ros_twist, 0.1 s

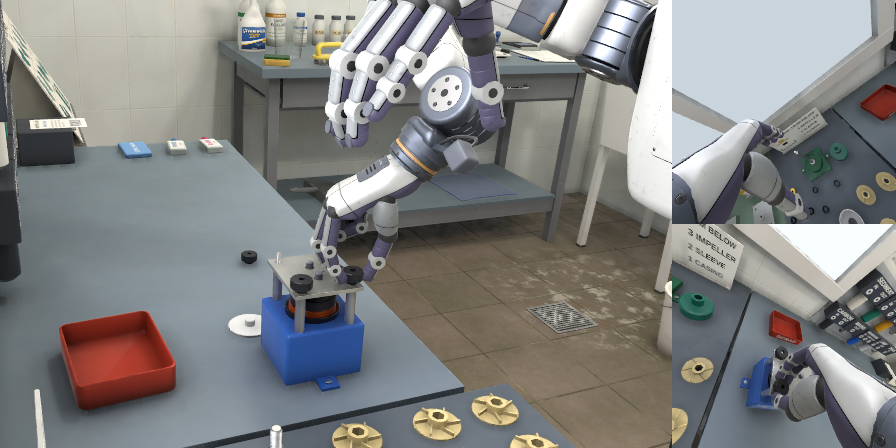R 481 -143 140, -1 -1 -100, 94 -34 0, 16, tips 16 32 124, 24 63 125, 6 64 125, -10 43 56, -22 42 51. L 571 116 391, 0 0 -100, -100 0 0, 96, tips 15 12 123, 21 -106 124, 4 -106 125, -13 -107 122, -28 -104 102. Base. Camera 819 528 505, -39 -84 -38, -92 39 6

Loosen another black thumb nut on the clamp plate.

right_twist: {linear: {x: -0.004, y: -0.003, z: 0.001}, angular: {x: 0.03, y: -0.04, z: 2.07}}
right_gripper: {position: 0.002}
right_thumb: {thumb_x: 0.000, thumb_y: 0.000, thumb_z: 0.000}
right_index: {index_x: 0.000, index_y: 0.000, index_z: 0.000}
right_middle: {middle_x: 0.000, middle_y: 0.000, middle_z: 0.000}
right_ring: {ring_x: 0.000, ring_y: 0.000, ring_z: 0.000}
right_little: {little_x: 0.000, little_y: 0.000, little_z: 0.000}
left_twist: {linear: {x: 0.000, y: 0.000, z: 0.000}, angular: {x: 0.00, y: 0.00, z: 0.00}}
left_gripper: {position: 0.096}
left_thumb: {thumb_x: 0.000, thumb_y: 0.000, thumb_z: 0.000}
left_index: {index_x: 0.000, index_y: 0.000, index_z: 0.000}
left_middle: {middle_x: 0.000, middle_y: 0.000, middle_z: 0.000}
left_ring: {ring_x: 0.000, ring_y: 0.000, ring_z: 0.000}
left_little: {little_x: 0.000, little_y: 0.000, little_z: 0.000}
cmd_vel: {linear: {x: 0.000, y: 0.000}, angular: {z: 0.00}}
